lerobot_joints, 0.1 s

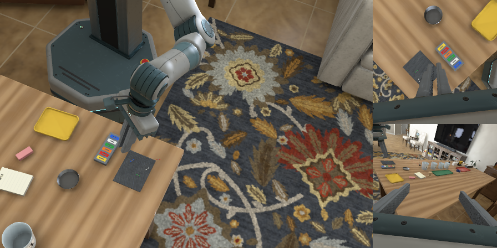R joints 32 26 -19 122 -119 62 -16, 646 -62 225, 56 78 -26, 83 -55 13, 128. L joints 32 55 -2 85 -119 103 154, 603 601 79, 25 -12 -96, -44 -90 0, 9. Torso joints 648. Camera 1008 937 1070, -48 -20 -85, -52 85 10
{"right_j1.pos": 31.5, "right_j2.pos": 26.2, "right_j3.pos": -18.8, "right_j4.pos": 121.9, "right_j5.pos": -119.1, "right_j6.pos": 62.0, "right_j7.pos": -16.3, "right_grip.pos": 100, "left_j1.pos": 31.9, "left_j2.pos": 54.7, "left_j3.pos": -1.6, "left_j4.pos": 85.4, "left_j5.pos": -118.7, "left_j6.pos": 103.1, "left_j7.pos": 153.8, "left_grip.pos": 7, "t1.pos": 647.8}

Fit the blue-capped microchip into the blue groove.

{"right_j1.pos": 31.5, "right_j2.pos": 26.2, "right_j3.pos": -18.8, "right_j4.pos": 121.9, "right_j5.pos": -119.2, "right_j6.pos": 62.0, "right_j7.pos": -16.3, "right_grip.pos": 100, "left_j1.pos": 21.4, "left_j2.pos": 53.9, "left_j3.pos": 7.9, "left_j4.pos": 85.1, "left_j5.pos": -115.3, "left_j6.pos": 92.3, "left_j7.pos": 148.6, "left_grip.pos": 7, "t1.pos": 647.7}
